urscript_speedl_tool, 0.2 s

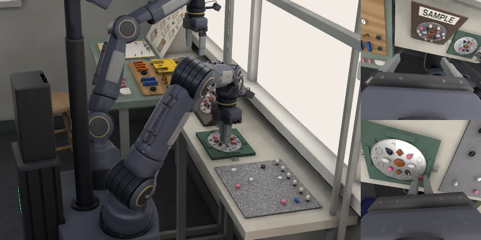R 151 805 1643, 0 100 -1, 52 -1 -86, 12. L 59 598 1989, 0 100 0, 37 0 -93, 110. Base. Camera 857, 0 41 91, 100 -1 0

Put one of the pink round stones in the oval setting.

speedl(in_tool([0.018, -0.042, 0.052, 0.03, 0.00, 0.16]), a=5) # right
rq_move(254) # right
speedl(in_tool([0.000, 0.000, 0.000, 0.00, 0.00, 0.00]), a=5) # left
rq_move(0) # left
set_base([0.000, 0.000, 0.00])
